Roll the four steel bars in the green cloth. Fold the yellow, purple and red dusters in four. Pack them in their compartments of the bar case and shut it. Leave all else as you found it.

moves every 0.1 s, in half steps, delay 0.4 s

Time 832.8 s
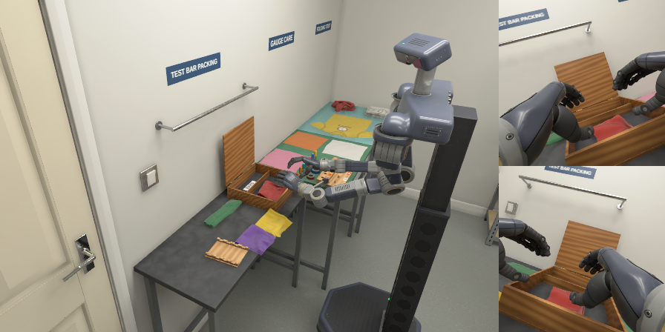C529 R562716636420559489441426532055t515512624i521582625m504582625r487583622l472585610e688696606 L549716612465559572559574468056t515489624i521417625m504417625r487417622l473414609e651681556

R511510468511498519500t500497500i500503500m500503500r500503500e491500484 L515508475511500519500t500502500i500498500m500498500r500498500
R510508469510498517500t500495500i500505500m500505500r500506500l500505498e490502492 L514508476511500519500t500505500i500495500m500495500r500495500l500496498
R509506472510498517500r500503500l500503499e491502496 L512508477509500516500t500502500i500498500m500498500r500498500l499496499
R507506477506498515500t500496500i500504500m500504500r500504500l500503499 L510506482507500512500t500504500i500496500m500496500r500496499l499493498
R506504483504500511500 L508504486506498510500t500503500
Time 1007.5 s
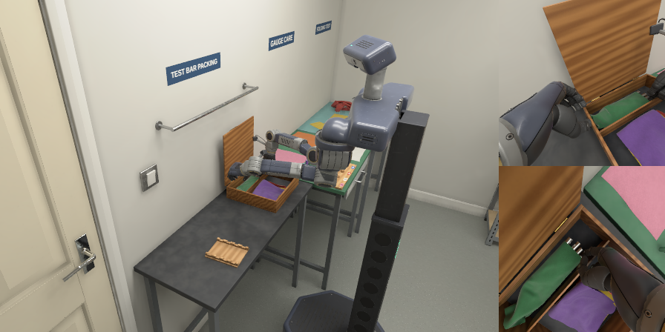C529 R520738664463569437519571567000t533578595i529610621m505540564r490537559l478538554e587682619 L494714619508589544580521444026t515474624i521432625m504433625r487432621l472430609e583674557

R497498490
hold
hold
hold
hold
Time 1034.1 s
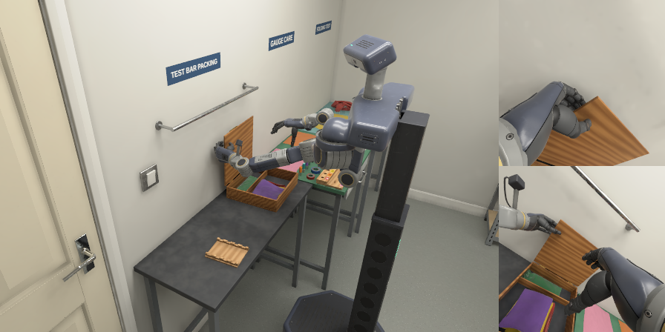C529 R545669637463591518419458541096t516489623i521606624m504603626r488600623l472600604e622698597 L475678637508501600600498492026t515474624i521432625m504433625r487432621l472430609e569653572

R499498498t500511501i500483501m500488500r500488500l501492505
Rt500515501i500486501m500488500r500489500 Lt500496500i500505500m500505500r500505500
R499496498t500513500i500487500m500488500r500489500l501492503 L502500496i500501500m500501500l500502500
R500496500499500498500t500512500i500488500m500488500r500488500l500489503 L506500494502502503500t501487496i500507498m500503498
Rt500512500i500495500m500488500r500488500l500487502 L509498492503502505500t500498500i500502500m500501500
R499498498t500505500i500496500m500495500r500495500l499497500 L511498491503502505500t501490497i500506498m500504499
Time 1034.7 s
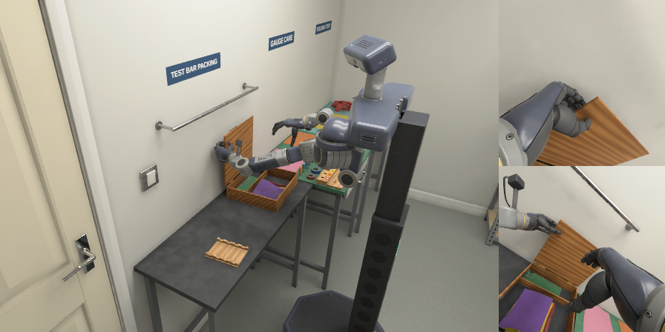C529 R544669637463591518419458541086t515495624i521594625m504599625r488599622l472600605e621698597 L474678637508501600600498492020t515471624i521435625m504436625r487435621l472434609e569653572

R499496498t500504500m500495500r500495500 L516498491504502507500t501488496i500507498m500504499r500503500l500503500
R499496498501500497500t499500500i500499500m500499500l499499499 L521500488506504510500t499504502i500498501m500498501r501500500l501500500
R499496498t500509499i500495499m500496499 L526500485507506512500t499508503i500496502e506512494
R499496498499500498500t500503500i500498500m500499500l500497500 L529502483506506515500t499509502i500496501r500498500
R499498498t501511499i500494500m500496500 L531502482507506517500t500504501
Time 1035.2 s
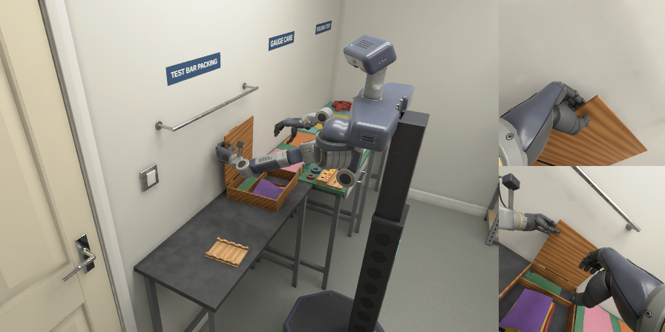C529 R544668637463591518418459541053t515513624i521580625m504582625r488582622l473582610e620697598 L476678636509500600600501491008t516464623i521441624m504440625r487438621l472436609e569654571

R499498498499500498500t500497500i500503500m499500500 L533506481507506517500t500500499i500500499
R499498498i500503500 L533506481507506517500t500499500i500501500l499500500
R497496499m500501500 L533508481507506517500t500499500
R497496499499500498500 L533508481507506517500t500499500
L531508482507506517500
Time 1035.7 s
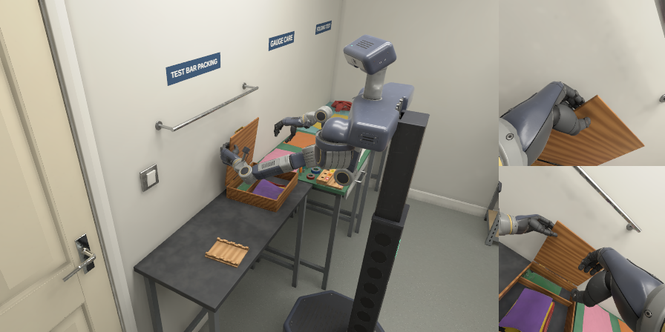C529 R543668638465592518418461541042t515519624i521575625m504578625r488579622l472581609e617697600 L483678632514496599598514487017t515470625i521438626m504438626r487437621l473436609e572659569

R499498498 L531510482508506518500
R499496498 L531512482508508518500
R499496498499500498500 L531514482507508517500t500499500
R499496498 L529514483507506517500
R498498501 L529514483506504518500t500498500
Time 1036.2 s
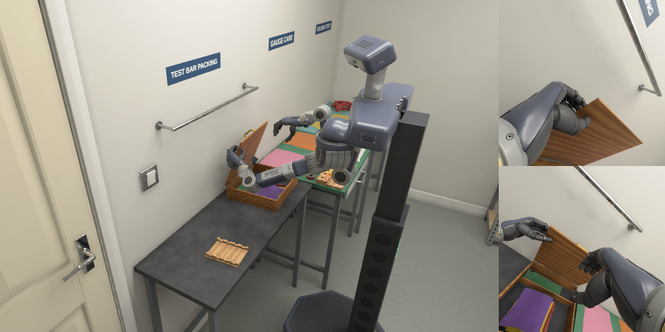C529 R543667638466593517417462542047t515516624i521578625m504578625r488579622l472581609e615697601 L492680628520492598594530483016t515469625i521439626m504438626r487437621l472436609e575665566

R500498500501500497500 L529516483506506518500e491514489
R499496498 L529518486506506518500t501498499
L524516486505506516500t501498499
R499498498 L521514485504504514500
R500496500499500498500 L518512487505504513500
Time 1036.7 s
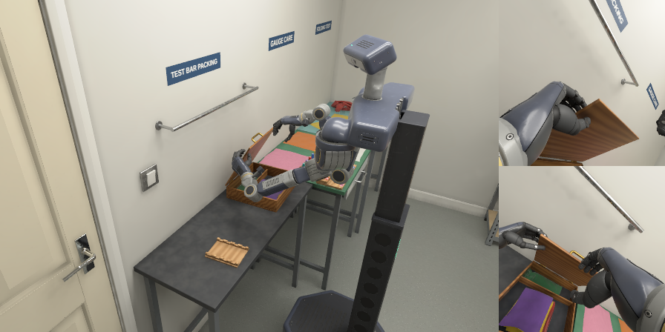C529 R542667638467593516417463542047t515516624i521578625m504578625r488579622l472581609e613696602 L500684624527490596586547480016t515469625i521439626m504438626r487437621l472436609e576670562

R500496500 L517512490504504511500
L514510492503502510500
R499498498 L512508493502502508500t500497500
hold
hold
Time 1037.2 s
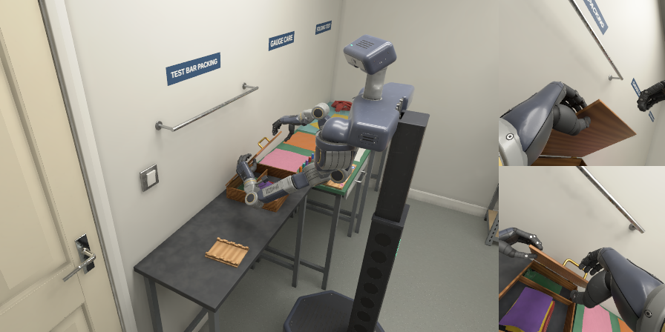C529 R542666639469594516416465542047t515516624i521578625m504578625r488579622l472581609e611696604 L507689620533490594578559479015t515469624i521439626m504438626r487437621l472436609e574674558

L501498497
Lt500498499
Rt500504500i500496500m500496500r500496500l500497500
R494500501498500497500t500507500i500492500m500492500r500492500l500493500
R485500506496500493500t500507500i500497500m500499500r500494500
R477498511494500490500t500502500i500498500m500498500l500498500
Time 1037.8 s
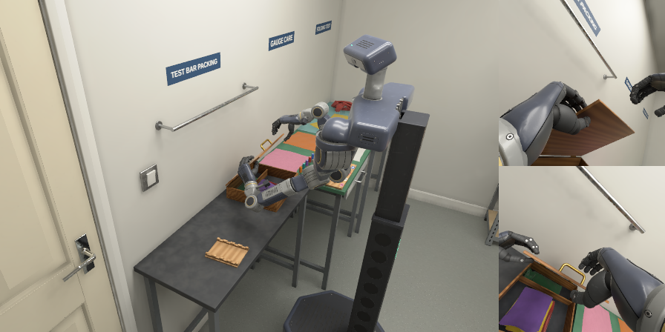C529 R541666639469594516416465542047t515516624i521578625m504578625r488579622l472581609e610695604 L509691619535491593574564479015t515468625i521439626m504438626r487437621l472436609e573675557

R471498514495500487500t500503500i500495500m500495500r500495500l500495500
R468498517494500485500t500503500i500495500m500495500
R466498518493500483500i500496500m500495500
R467498519490500483500t500502500m500499500
R467500519490500483500t501512497i500494498m500497499
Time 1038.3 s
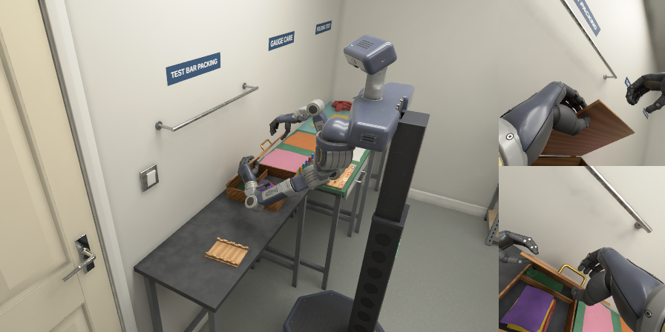C529 R538666641475596512414472543036t515522624i521573625m504574625r488572622l472575609e605693607 L509691619535491593574564479015t515468624i521439626m504438626r487437621l472436609e573675557

R467500519493500483500t500502500i500498500m500499500
R468504517493500483500t500509498i500495499m500497499
R468516517494500485500t499495501i500503501m500501500
R468530517494500485500t499496501 Lt500497500
R475542512493500488500
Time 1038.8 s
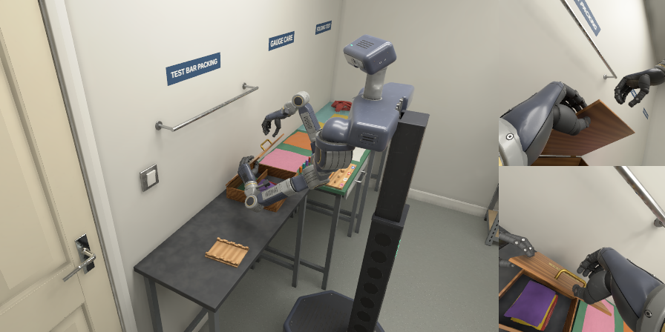C529 R529667646491600504411490545021t516530623i521565624m504567625r488568622l472570609e591686616 L509691619535491593574564479015t515469624i521439626m504438626r487437621l472436609e573675557

R485546506495500491500m500500501 Lt500497499
R497544502497500495500
R502538499
R503532498
R502524496
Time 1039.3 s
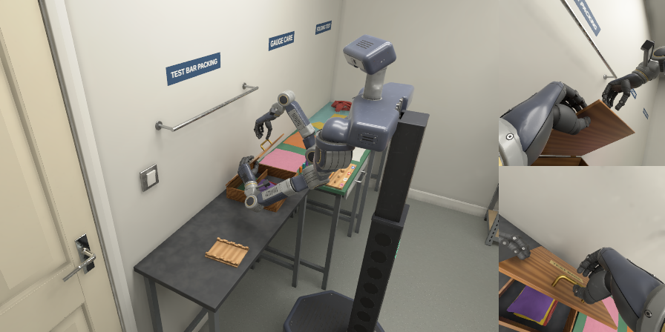C529 R521674651505600497411506545025t515527624i521567625m504568625r488568622l472570609e585681619 L509691619535491593574564479015t515468625i521439626m504438626r487437621l472436609e573675557

R502514496
hold
R501498497
hold
Lt500498500
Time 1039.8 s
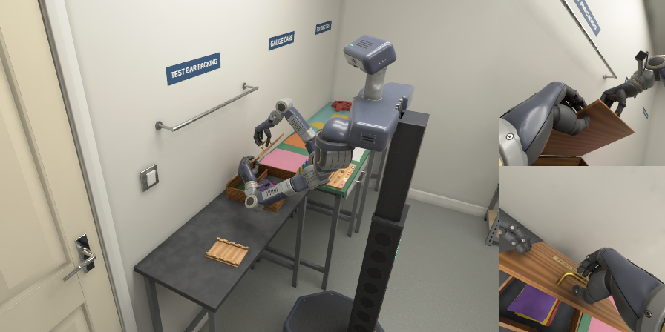C529 R521684651506600496411508544025t515527624i521567625m504567626r488568622l472570609e589684617 L509691619535491593574564479015t515468624i521439626m504438626r487437621l472436609e573675557

hold
Rt500504500i500496500m500494500r500495500l501494500
hold
Rt500504500i500495500m500494499r500495500l500494500
Rt500504500i500495500m500494499r500495500l500494500
Ri500495500m500495500r500495500l500494500
Rt500504500i500495500m500496500r500495500l500494500
Rt500504500i500495500m500496500r500494500l500494500
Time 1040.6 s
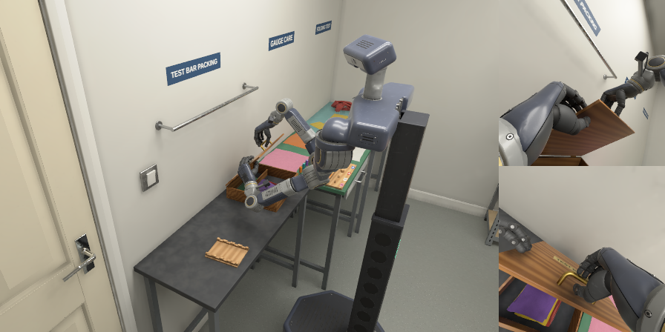C529 R521684651506600496411507544018t515530624i521564625m504562626r488564622l473565609e590685616 L509691619535491593574564479015t515468624i521439626m504438626r487437621l472436609e573675557

Rt500504500i500495500m500495500r500495500l500494500
Rt500504500i500495500m500495500r500494500
Rt500501500i500497500m500501500r500495500l500497500
Rt501506498i500498499m500500499
Rt502513495i499495497m500499498l501498499
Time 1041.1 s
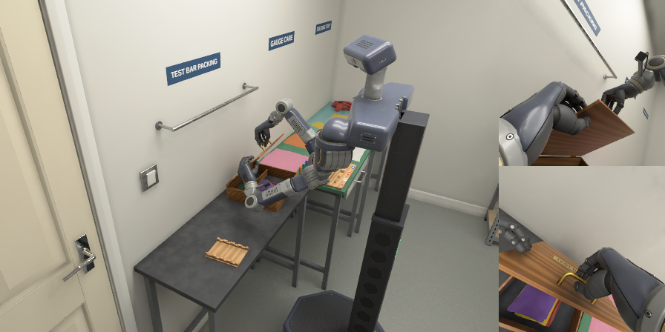C529 R521684651506600496411507544004t515536624i521555626m504554625r488555622l472555610e590685616 L509691619535491593574564479015t515468624i521439626m504438626r487437621l472436609e573675557

Rt502519492i499492496m500496498l501498499
Ri499494497
Rr500499500
Ri500494498m500499500 Lt500501500
Rt502515495
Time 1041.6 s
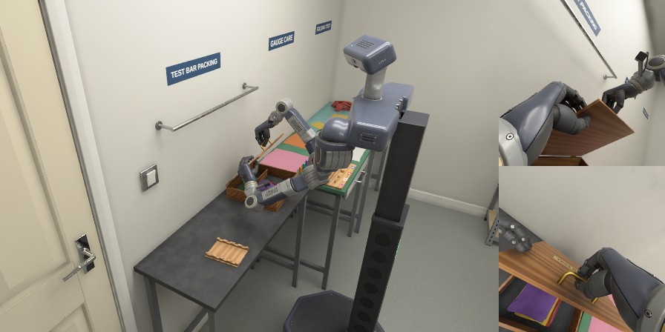C529 R521684651506600496411507544000t515539623i521550624m504552624r488550622l472553610e590685616 L509691619535491593574564479014t515467624i521439626m504438626r487437621l472436609e573675557

Rm500499500 L500498496t500506500i500495500m500496500r500496500l500496500
R501498497501504502500m500498499r500498499 L497498490
Rt502516493i499493497 L493500481
Rt502517493r500497498 L488500472
L483498463
L481498456
R502500499 L484498461497500499500t500501500i500499500m500499500r500499500l500499500
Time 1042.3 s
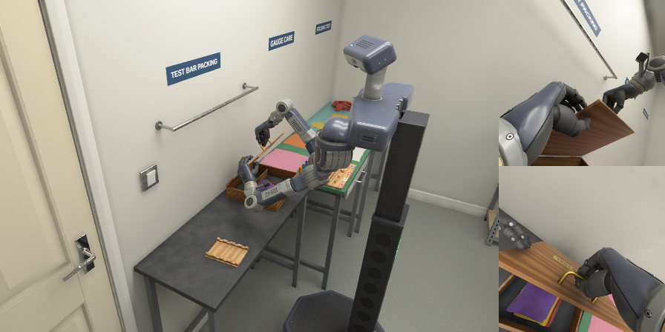C529 R521684651506600497411507545000t515540623i521550624m504549623r488549622l472554610e590685616 L509691618535491593574564479022t515472624i521434625m504434626r487434621l472432609e573676557

R503500498 L490498476492502495500
R509502495501502502500r501499500 L497498488486502492500t500502500i500498500m500498500r500498500l500497500
R514506492502502503500l501496499 L497496488480500489500
R519510489503502505500 L497496483475502485500t500503500i500497500m500497500r500497500l500497500
R524516486504502507500 L499496479474502483500
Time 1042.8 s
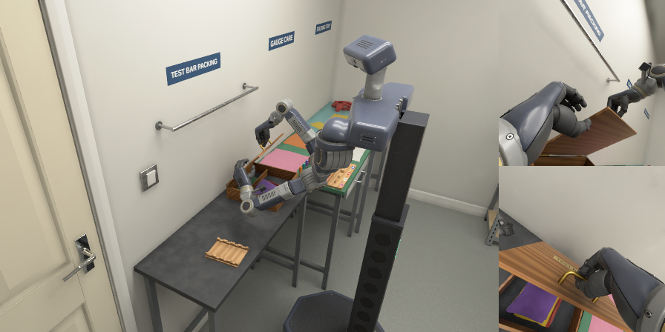C529 R521684651506600497411507545000t515540623i521549624m504549623r487548621l472554610e590685616 L504691609535492593574563478024t515473624i521433626m504433626r487433621l472431609e571678555

R528520484505502509500 L500496477472502484500t500504500i500497500m500496500r500496500l500497500e517498502
R529522483505502509500t503517494l502495498 L500496477471502482500
R530526484503502510500 L501496474471502482500t500504500i500497500m500496500r500497500l500496500
R530528484503502510500 L502496471471502482500r500498500
R529530483506502510500t503517493l501496499 L503498470471502482500t500504500i500496500m500497500r500497500l500496500
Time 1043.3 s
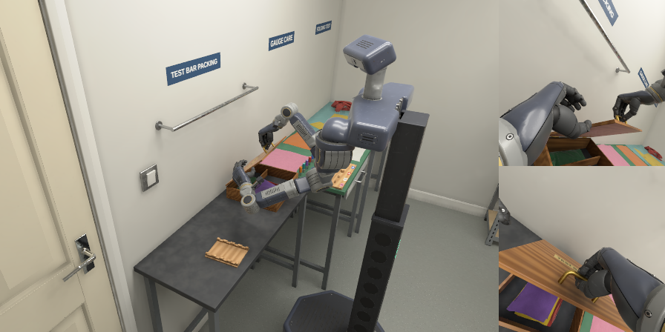C529 R525687649501600500411501545000t515540623i521549624m504549623r488549622l471554610e596689613 L503691605536508593581546464031t515476624i521430626m504430626r487429621l472428609e576678554

R529532483506502510500m500498500r500499499 L504498472471502482500
R528534484504502511500i499493497 L503498470472502484500t500503500i500496500m500497500r500496500l500497500
R526534485504500511500 L504498467472502484500
R526536485506500510500t502517493r500498499 L504498467470502485500t500504500i500497500m500496500r500496500l500497500
R524536486505502509500 L506498466470502485500
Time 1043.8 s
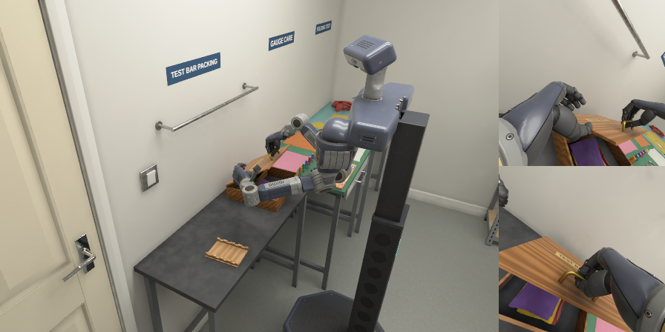C529 R533695645492600505411491545000t515540624i521550624m504548623r488549622l472554610e611696604 L504691598541526587586520454041t515481624i521425626m504425626r487425622l472422609e580678553

R522536487503502510500 L509500464474502495500t501506500i500495500m500495500r500495500l500495500
R521534488503502510500 L513502462478500513500e510510485
R519534489503502510500 L521502460480500526500t500506500i500493500m500494500r500494500l500494500
R517536490504502511500 L525506455480500528500
R517536490505502509500 L529510451480500528500t500506500i500494500m500494500r500494500l501496499
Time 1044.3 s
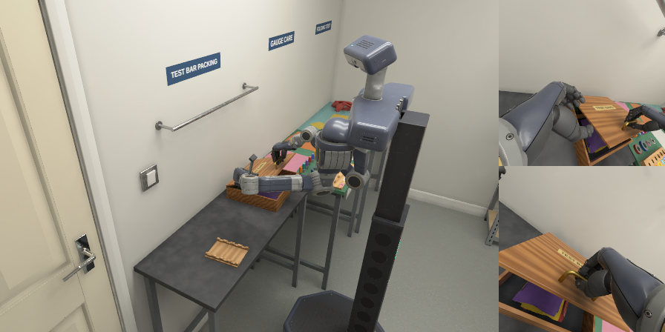C529 R539705642483598509412480544000t514541623i520550624m504548623r488549621l471554610e629698593 L505692589547543577587494451050t514486624i521421626m504420626r487420622l472418610e578680551

R514532492505502509500 L531512447480500528500t500505500m500495500l500497499
R511530491502502508500t503517493 L530514448480500526500t500506500i500494500m500494500r500494500l500495498
R509526492502502508500 L532514451481500523500
R509520495503500505500 L529514458484500521500t500504500i500496499m500496499r500496500l500495498
R507516496502500503500 L522510466489502516500e535484508
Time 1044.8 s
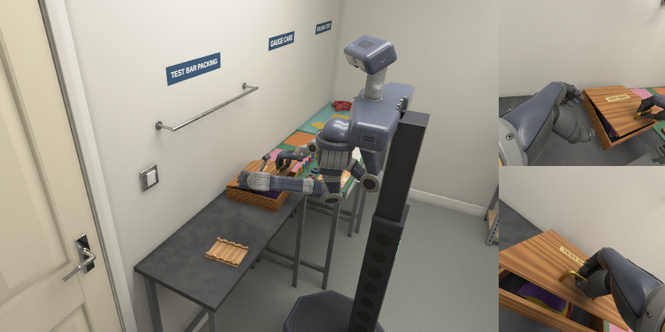C529 R544716639474596514415471543000t514541623i520550624m504548623r488548621l471554610e642695584 L510695577534567567587504452067t515494624i521412626m504412626r487412622l473411609e586685544

R504510495502502503500 L514506476492502510500i500499500e518484515
L507504489e508492509
R502498499498502501500
R502498499
L501498497
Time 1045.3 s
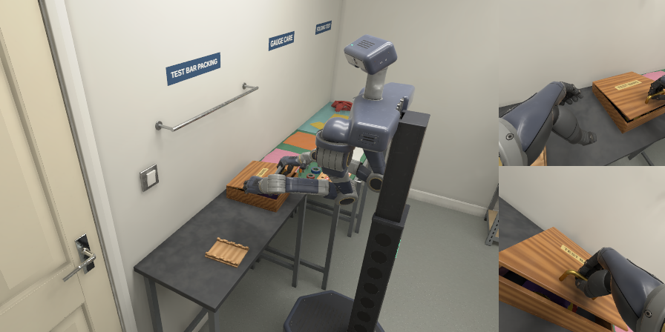C529 R545722639469594516416465542000t514541623i520550624m504548623r488548621l471554610e649693580 L517698565519581556586514451079t515500624i521406625m503406625r487406622l473405607e599683540

R502500496
R505502497
R505506497499500503500
R505508497
R505508497502502503500
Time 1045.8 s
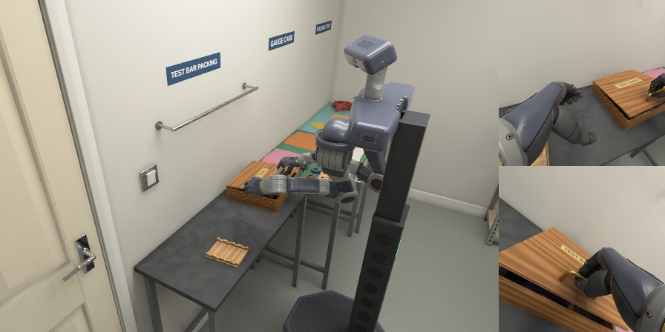C529 R545722639468593516417465542000t514541623i520550624m504548623r488548621l471554610e649692580 L517699565519581555586514450080t515500624i521406625m503406625r487406622l473405607e599682541

R505508497
R505508497501502502500
R505508497499502503500
R505506497500502504500
R503506498
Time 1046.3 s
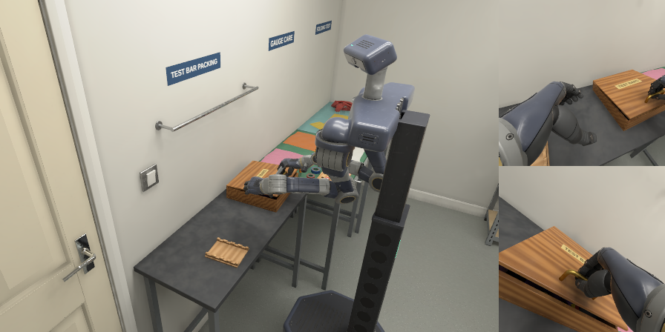C529 R546725638467593517417463541000t514541623i520550624m504548623r488548621l471554610e651692579 L517699565519581555586514450080t515500624i521406625m503406625r487406622l473405607e599682541

R503506498
R503504498501502502500
R503502498
R503502498
R503502498499500503500
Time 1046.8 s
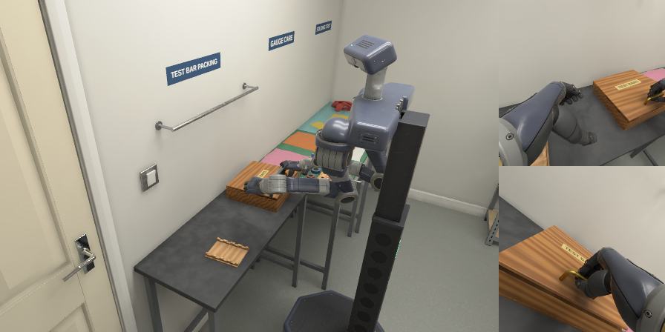C529 R546727638465592518418461541000t514541623i520550624m504548623r488548621l471554610e652691579 L517699565519581555586514450080t515500624i521406625m503406625r487406622l473405607e599682541

R503502498
R503502498
R502502496501502502500i500492497
R502502496
R503502498
